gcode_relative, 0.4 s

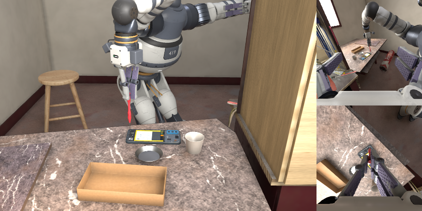R 343 -464 134, 0 1 -100, -15 99 1, 5. L 348 88 327, -5 -100 -7, -99 6 -16, 120. Camera 972 -960 461, -65 64 -42, 70 71 1

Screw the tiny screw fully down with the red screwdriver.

T1 G91 G1 X0.0 Y1.4 Z0.7 A-0.2 B-0.4 C44.1 S7.0
